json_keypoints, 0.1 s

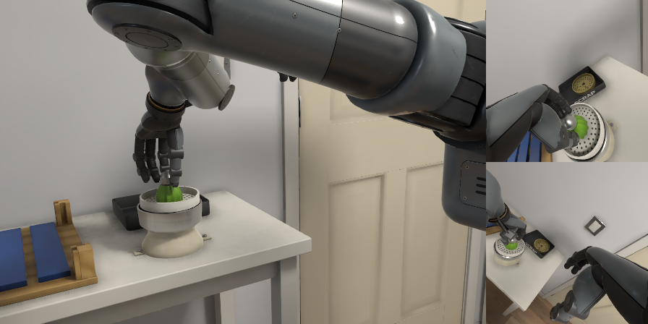R 429 87 313, -1 0 -100, 100 0 -1, 75, tips 16 1 124, 28 92 125, 6 92 124, -13 40 66. L 556 309 139, -2 -1 -100, -100 2 1, 37, tips 17 -20 123, 26 -74 125, 6 -73 124, -15 -73 121. Base. Camera -193 646 344, 81 -54 -22, -57 -82 -4
{"right": {"points": [429.5, 87.4, 433.3, 381.5, 86.9, 313.6, 476.2, 87.2, 313.0], "thumb": [16.5, 1.0, 123.5], "index": [27.7, 92.4, 124.7], "middle": [5.6, 92.0, 124.1], "ring": [-13.1, 40.2, 66.5]}, "left": {"points": [557.8, 310.8, 258.6, 527.3, 309.8, 139.0, 584.7, 308.7, 138.2], "thumb": [17.2, -19.8, 123.5], "index": [26.0, -73.8, 124.8], "middle": [5.6, -73.5, 124.2], "ring": [-15.0, -73.5, 121.0]}, "base": [0.0, 0.0, 0.000]}

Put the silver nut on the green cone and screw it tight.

{"right": {"points": [430.1, 87.1, 433.1, 382.1, 86.6, 313.4, 476.7, 86.9, 312.8], "thumb": [16.6, 1.8, 123.5], "index": [28.0, 92.6, 124.7], "middle": [5.6, 91.8, 124.2], "ring": [-13.3, 40.2, 66.6]}, "left": {"points": [557.2, 309.8, 258.2, 530.0, 296.5, 138.6, 582.5, 319.0, 137.8], "thumb": [17.2, -19.9, 123.5], "index": [26.1, -73.7, 124.9], "middle": [5.6, -73.0, 124.1]}}
